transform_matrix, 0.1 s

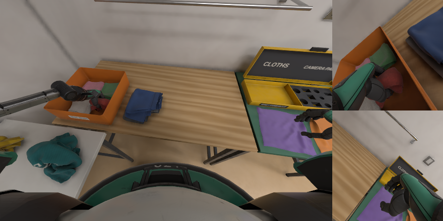R 265 -505 198, 25 0 -97, 97 -1 25, 35, tips 15 22 124, 21 72 126, 4 72 125, -12 72 122, -28 74 109. L 467 372 51, -12 2 -99, -99 6 12, 13, tips 15 -32 124, 21 -61 125, 4 -59 125, -13 -55 121, -27 -56 110. Base. Head 0 54. Camera 92 0 573, 54 0 -84, 0 -100 0
right matrix: 0.005 0.967 0.253 0.265 1.000 -0.005 0.002 -0.505 0.003 0.253 -0.968 0.198; gripper: 0.035; thumb: 0.015 0.022 0.124; index: 0.021 0.072 0.126; middle: 0.004 0.072 0.125; ring: -0.012 0.072 0.122; little: -0.028 0.074 0.109
left matrix: -0.057 -0.991 -0.121 0.467 -0.998 0.055 0.015 0.372 -0.008 0.122 -0.993 0.051; gripper: 0.013; thumb: 0.015 -0.032 0.124; index: 0.021 -0.061 0.125; middle: 0.004 -0.059 0.125; ring: -0.013 -0.055 0.121; little: -0.027 -0.056 0.110
base: 0.000 0.000 0.000
head: -0.001 0.948

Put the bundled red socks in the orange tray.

right matrix: 0.002 0.968 0.252 0.265 1.000 -0.004 0.004 -0.506 0.005 0.252 -0.968 0.198; thumb: 0.015 0.021 0.124
left matrix: -0.055 -0.991 -0.121 0.466 -0.998 0.054 0.015 0.372 -0.008 0.122 -0.992 0.045; gripper: 0.000; thumb: 0.016 -0.039 0.123; index: 0.021 -0.056 0.124; middle: 0.004 -0.057 0.124; ring: -0.013 -0.054 0.121; little: -0.027 -0.057 0.109
